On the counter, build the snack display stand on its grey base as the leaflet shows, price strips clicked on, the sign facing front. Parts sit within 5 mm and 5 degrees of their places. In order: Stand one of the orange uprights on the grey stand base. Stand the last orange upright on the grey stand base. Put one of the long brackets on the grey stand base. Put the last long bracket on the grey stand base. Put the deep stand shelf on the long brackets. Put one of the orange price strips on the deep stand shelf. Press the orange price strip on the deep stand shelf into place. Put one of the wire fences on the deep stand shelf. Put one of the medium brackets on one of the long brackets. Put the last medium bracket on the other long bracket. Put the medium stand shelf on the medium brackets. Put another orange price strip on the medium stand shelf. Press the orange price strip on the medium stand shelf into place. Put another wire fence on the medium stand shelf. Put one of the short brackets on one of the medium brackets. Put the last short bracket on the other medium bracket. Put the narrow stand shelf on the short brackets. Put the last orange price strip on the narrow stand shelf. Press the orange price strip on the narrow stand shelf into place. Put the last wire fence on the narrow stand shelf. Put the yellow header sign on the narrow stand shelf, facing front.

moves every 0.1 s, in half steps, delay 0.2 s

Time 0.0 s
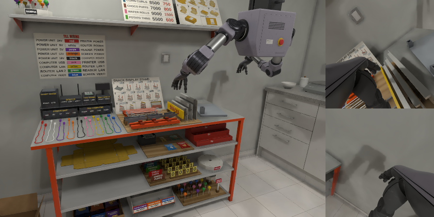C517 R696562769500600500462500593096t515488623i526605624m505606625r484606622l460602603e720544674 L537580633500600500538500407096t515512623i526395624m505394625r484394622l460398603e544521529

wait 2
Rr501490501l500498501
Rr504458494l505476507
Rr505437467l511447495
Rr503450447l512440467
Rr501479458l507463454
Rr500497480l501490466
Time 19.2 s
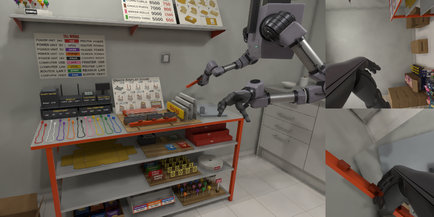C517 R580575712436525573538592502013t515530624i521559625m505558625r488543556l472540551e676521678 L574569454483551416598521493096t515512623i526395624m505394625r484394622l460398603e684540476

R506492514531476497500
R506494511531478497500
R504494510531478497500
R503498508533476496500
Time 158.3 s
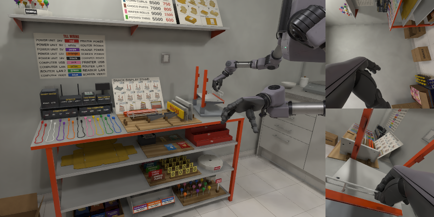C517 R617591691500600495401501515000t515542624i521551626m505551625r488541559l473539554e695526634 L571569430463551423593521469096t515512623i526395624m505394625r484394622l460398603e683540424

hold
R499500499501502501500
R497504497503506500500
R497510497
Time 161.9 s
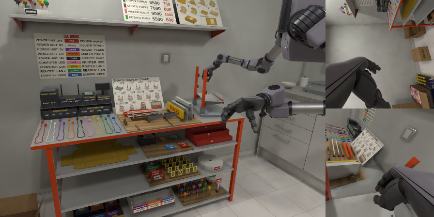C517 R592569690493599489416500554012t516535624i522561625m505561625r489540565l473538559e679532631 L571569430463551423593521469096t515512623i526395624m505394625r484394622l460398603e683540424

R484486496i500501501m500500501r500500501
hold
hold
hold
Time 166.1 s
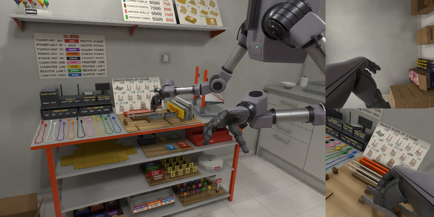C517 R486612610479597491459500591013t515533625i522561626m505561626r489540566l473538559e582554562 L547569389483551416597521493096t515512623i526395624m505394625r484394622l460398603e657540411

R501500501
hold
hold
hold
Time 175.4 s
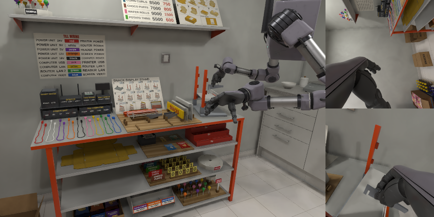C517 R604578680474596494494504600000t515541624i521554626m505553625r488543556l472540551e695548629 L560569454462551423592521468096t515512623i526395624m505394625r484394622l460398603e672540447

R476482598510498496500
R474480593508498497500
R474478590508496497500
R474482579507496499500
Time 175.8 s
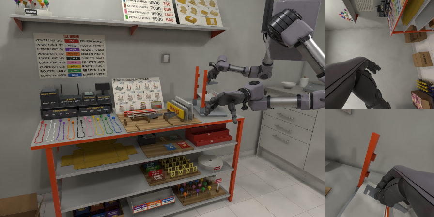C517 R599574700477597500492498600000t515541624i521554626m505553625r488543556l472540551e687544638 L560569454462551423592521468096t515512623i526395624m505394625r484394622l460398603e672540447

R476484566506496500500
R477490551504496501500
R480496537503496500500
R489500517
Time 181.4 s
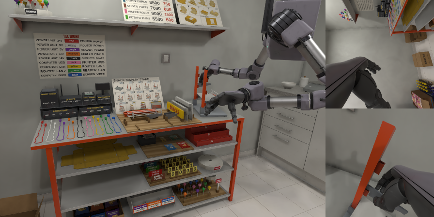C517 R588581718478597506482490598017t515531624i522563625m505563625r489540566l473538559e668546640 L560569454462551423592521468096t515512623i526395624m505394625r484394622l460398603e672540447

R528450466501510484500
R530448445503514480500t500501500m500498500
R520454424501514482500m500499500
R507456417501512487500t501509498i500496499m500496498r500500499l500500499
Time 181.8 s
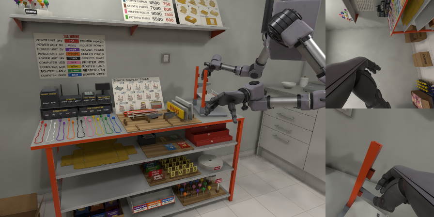C517 R593571715484598508486489598017t515531624i522563625m505563625r489540566l473538559e672544642 L560569454462551423592521468096t515512623i526395624m505394625r484394622l460398603e672540447

R500462421500508494500t500501500i500498500m500499500r500500501l500500501
R496470431500504500500t500504499m500497499r500499500l500500499
R494476446499500504500t501510497i500496499m500494498r500500498l500500498
R494484460t500498500i500501500m500501500r500500501l500500501
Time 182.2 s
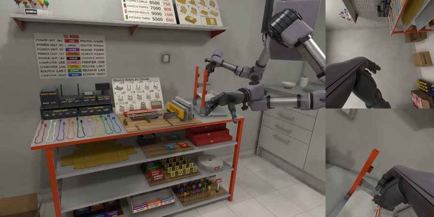C517 R596562700493599511493488599009t515536623i522561624m505560624r489540565l473538559e670549636 L560569454462551423592521468096t515512623i526395624m505394625r484394622l460398603e672540447

R497490477t500494502i500501501m500503502r500500501l500500501
hold
hold
hold
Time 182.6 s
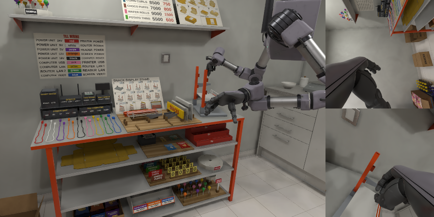C517 R596558691491599511493488599009t516536623i522561625m505559625r489540566l473538559e668552631 L560569454462551423592521468096t515512623i526395624m505394625r484394622l460398603e672540447

B501501501
B505503508
B512507520
B520513536
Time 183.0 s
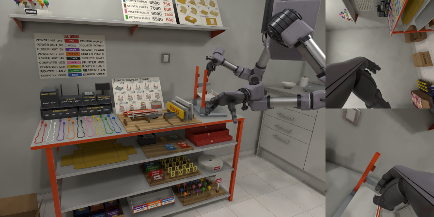C517 R595558691491599511493489599013t515533625i522561626m505561626r489540566l473538559e668552631 L560569454462551423593521469096t515512623i526395624m505394625r484394622l460398603e672540447

B528519549
B534523560
B539526570
B541528574
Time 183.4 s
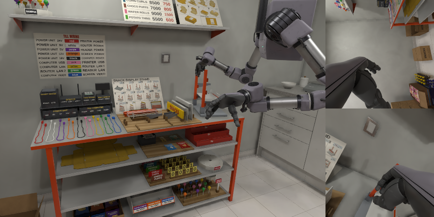C517 R567558681490599510482489598013t515533625i522561626m505561626r489540566l473538559e650552630 L559569441471551419595521479096t515512623i526395624m505394625r484394622l460398603e671540447

B542529576
B541529575
B537526568
B533523561
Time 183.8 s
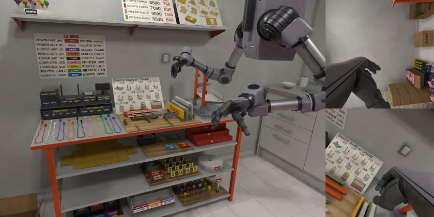C517 R516558653488599507461489592013t515533625i522561626m505561626r489540566l473538559e609552622 L560569417489551415598521500096t515512623i526395624m505394625r484394622l460398603e669540447

B528519550
R501500501 B521514537
B513508523
hold
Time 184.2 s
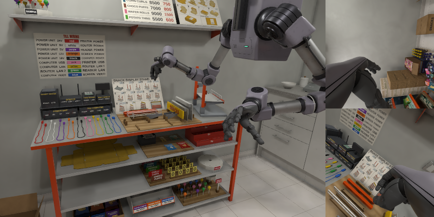C517 R482558624487599505447489584013t515533625i522561626m505561626r489540566l473538559e577552608 L565569399503552414596521516096t515512623i526395624m505394625r484394622l460398603e667540446

hold
hold
hold
hold
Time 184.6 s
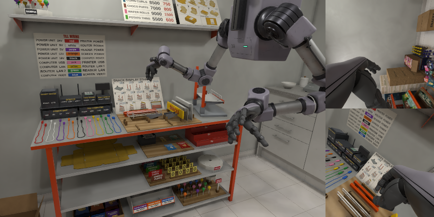C517 R478558619487599505445489582013t515533625i522561626m505561626r489540566l473538559e570552604 L566569397506551414596521519096t515512623i526395624m505394625r484394622l460398603e667540446

hold
R503518500499504499500
R503538500497508497500
R504560499496510496500
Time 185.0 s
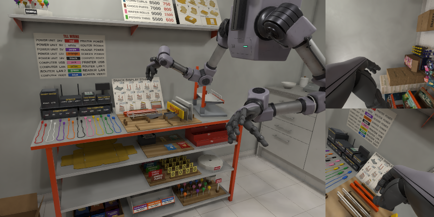C517 R478558619487599505445489583013t515533625i522561626m505561626r489540566l473538559e571552604 L566569397506551414596521519096t515512623i526395624m505394625r484394622l460398603e667540446

R504572499496512493500
R507588499494514492500
R507596496494514492500
R508602497496514493500
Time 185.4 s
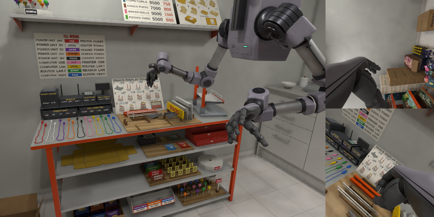C517 R479571619491600503451494587013t515533625i522561626m505561626r489540566l473538559e572554600 L566569397506551414596521519096t515512623i526395624m505394625r484394622l460398603e667540446

R508600497497512494500
R508600497499510496500
R510596499499506496500
R510586499499504499500
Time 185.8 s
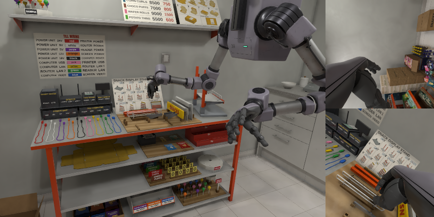C517 R481592618497600500459499591013t515533625i522561626m505561626r489540566l473538559e574557593 L566569397506551414596521519096t515512623i526395624m505394625r484394622l460398603e667540446

R508570497
R507556499500502500500
R504540499
R501522499
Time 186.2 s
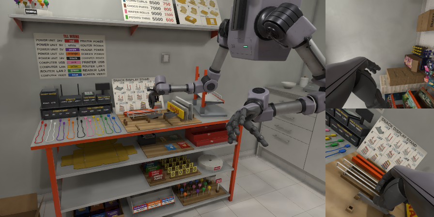C517 R483610618498600499462500592013t515533625i522561626m505561626r489540566l473538559e575559588 L566569397506551414596521519096t515512623i526395624m505394625r484394622l460398603e667540446

hold
hold
hold
hold
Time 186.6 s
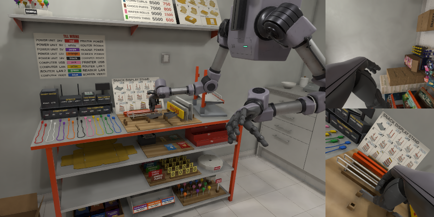C517 R483614618498600499462500593013t515533625i522561626m505561626r489540566l473538559e575559587 L566569397506551414596521519096t515512623i526395624m505394625r484394622l460398603e667540446

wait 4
R500500503
hold
hold
hold
R501504499506500503500
R503510497511500506500
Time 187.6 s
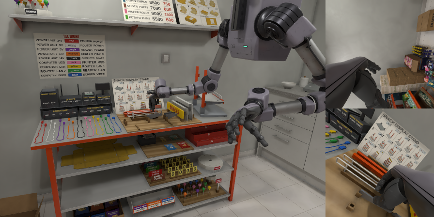C517 R483614618498600499462500592013t515533625i522561626m505561626r489540566l473538559e575559587 L566569397506551414596521519096t515512623i526395624m505394625r484394622l460398603e667540446

R504516493516500507500
R501518493518500507500
R501524496514500506500
R501530496508500503500
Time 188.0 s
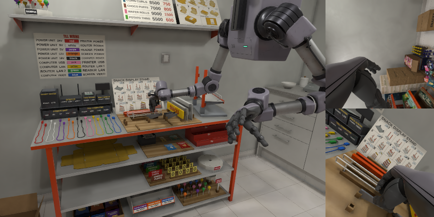C517 R484615618495600506462492592013t515533625i522561626m505561626r489540566l473538559e577560584 L566569397506551414596521519096t515512623i526395624m505394625r484394622l460398603e667540446

R501532499
R500530500
R500520500
hold
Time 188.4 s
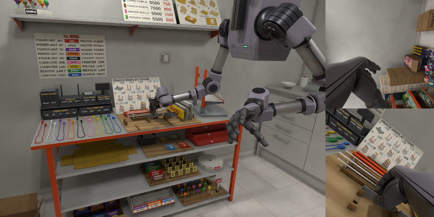C517 R484621617493599513462485591013t515533625i522561626m505561626r489540566l473538559e577561581 L566569397506551414596521519096t515512623i526395624m505394625r484394622l460398603e667540446

hold
Rt500503500i500497500m500497500
R499500501t500506500i499494500m500494500
hold
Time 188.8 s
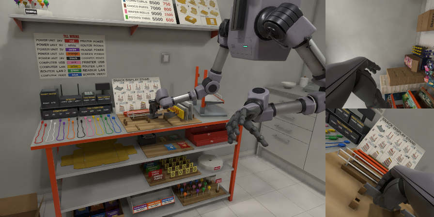C517 R484624617493599513462485591013t515533625i522561626m505561626r489540566l473538559e576561580 L566569397506551414596521519096t515512623i526395624m505394625r484394622l460398603e667540446

Rt500505500i499494500m500494500
Rt500505500i499494500m500495500
R500500503t500508498i500495498m500496498
Rt503525488i499487493m500488492r500500498l500500498
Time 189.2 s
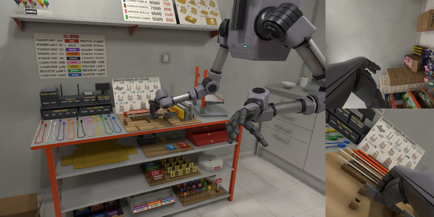C517 R483624618493599513462485591002t515538625i521555626m505554626r489540566l473538559e576561580 L566569397506551414596521519096t515512623i526395624m505394625r484394622l460398603e667540446

R500500503t506539476i498479488m500481487r500500497
Rt507542472i498477488m500479486r500500497l500500497
Rt507542473i498476488m500479486r500500497
R500498503t507541474r500500497l500500498
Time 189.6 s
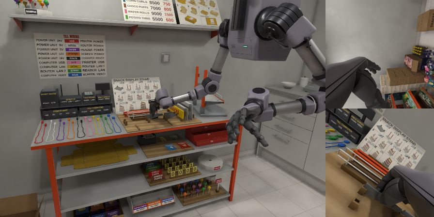C517 R483624618493599513462485591000t515541624i521554625m505553625r489540564l473538558e576561581 L566569396506551414596521519096t515512623i526395624m505394625r484394622l460398603e667540446

Rm500478486r500500497l500500498
Rr500500497l500500498
hold
Rr500501497l500501498
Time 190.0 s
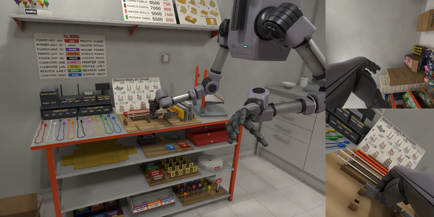C517 R483624618493599513462485591000t514541624i521553625m505553625r489540560l473538555e576561581 L566569396506551414596521519096t515512623i526395624m505394625r484394622l460398603e667540446

R500498503
R501484501
R501468501t508541474r500501499l500501498
R501460501
R501460501
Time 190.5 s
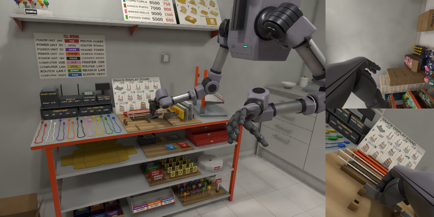C517 R483622618493599513462485591000t514541624i521553625m505553625r488541557l473539553e576561581 L566569396506551414596521519096t515512623i526395624m505394625r484394622l460398603e667540446

R504460499501500501500r500501499l500501499
R513460493501498501500
R535466479500494503500
R558474465500492506500
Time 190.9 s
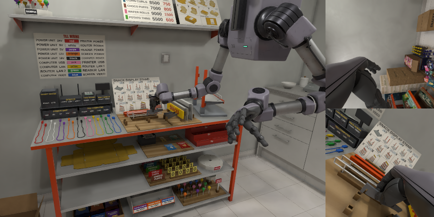C517 R484614618492599514462484591000t515541624i521554625m505553625r488542556l472540551e579561583 L566569397506551414596521519096t515512623i526395624m505394625r484394622l460398603e667540446

R581486456500492506500
R589490453499492504500
R595490456497494503500
R596490458496496504500
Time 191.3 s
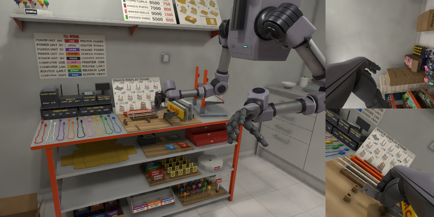C517 R495608612488598513458483589000t515541624i521554625m505553625r488543555l472540550e593562582 L566569397506551414596521519096t515512623i526395624m505394625r484394622l460398603e667540446

R598490462494500503500
R600490465494504500500
R598486470493506499500
R600484470492508497500
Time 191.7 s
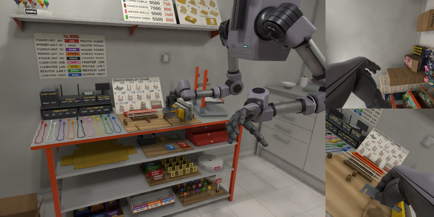C517 R515606603485598511456484589000t515541624i521554625m505553625r488543555l472540550e615560577 L566569397506551414596521519096t515512623i526395624m505394625r484394622l460398603e667540446

R600484476493512496500
R596484480493514496500
R583484485493514493500
R574486489493512493500
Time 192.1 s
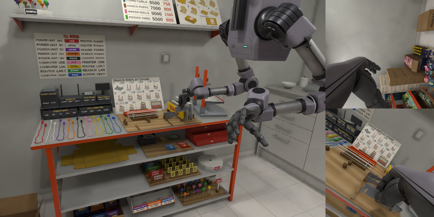C517 R536603598487599507462489592000t515541624i521554625m505553625r488543555l472540550e634554570 L566569397506551414596521519096t515512623i526395624m505394625r484394622l460398603e667540446

R555488490494510494500
R541492493497508497500
R524496496500506497500
hold
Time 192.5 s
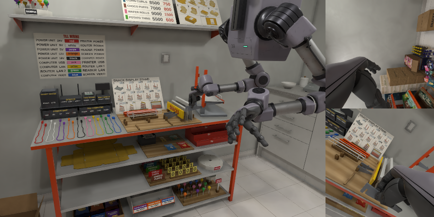C517 R552600595491600503470495595000t515541624i521554625m505553625r488543555l472540550e645546563 L566569397506551414596521519096t515512623i526395624m505394625r484394622l460398603e667540446

hold
hold
R500498500
R500490500e499492501 L500490500e500490500
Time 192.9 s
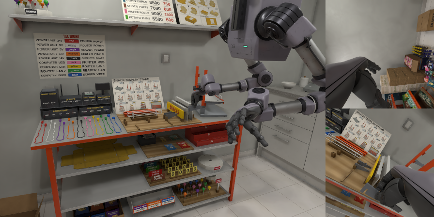C517 R555599594493600503472495596000t515541624i521554625m505553625r488543555l472540550e647545561 L566569397506551414596521519096t515512623i526395624m505394625r484394622l460398603e667540446

R500474500e499476501 L500474500e500474500
R500458500e499460501 L500458500e500460500
R500448500t509541474i498475486e500456500 L500450500e500456500
R500448500e500456500 L500448500e500456500
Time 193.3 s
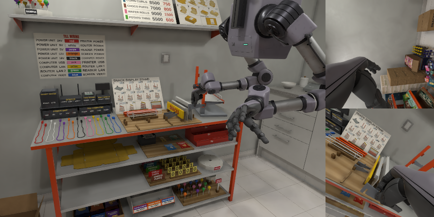C517 R555595594493600503472495596000t515541624i521554625m505553625r488543555l472540550e647543561 L566565397506551414596521519096t515512623i526395624m505394625r484394622l460398603e667538446

R500456500e500458500 L500454500e500458500
R500458500e500458500 L500458500e500458500
R500458500e500458500 L500460500e500458500
R500466500e500458503 L500466500e500458500
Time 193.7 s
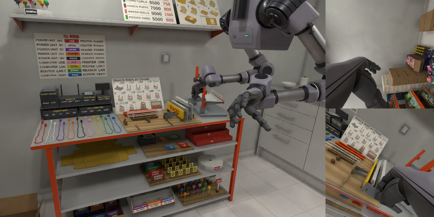C517 R555585594493600503472495596000t516541624i521553625m505552625r488543555l472540550e647534561 L566555397505551414596521519096t515512623i526395624m505394625r484394622l460398603e667528446

R500480500e499468504 L500480500e499468501
hold
hold
hold
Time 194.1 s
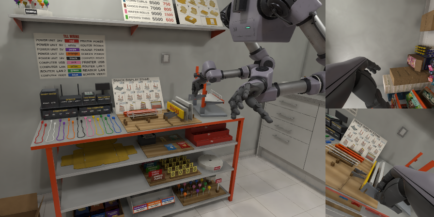C517 R555579594493600503472495596000t516541624i521553625m505552625r488543555l472540550e647525562 L566549397506551414596521519096t515512623i526395624m505394625r484394622l460398603e667520446

hold
hold
B497496497
B490488489
B480478480
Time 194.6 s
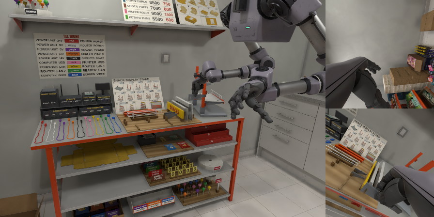C517 R555579595493600503472495596000t516541624i521553625m505552625r488543555l472540550e647525562 L566549397506551414596521519096t515512623i526395624m505394625r484394622l460398603e667520446

Rm500480487 B471469471
B464461464
B460456460
B458453458
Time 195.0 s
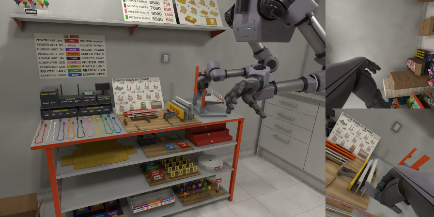C517 R569579609493600504478495598000t516541624i521553625m505552625r488543555l472540550e656525568 L566549411500551414597521513096t515512623i526395624m505394625r484394622l460398603e669520453

B457453457
B459455458
B464461463
R497500497 B471468470
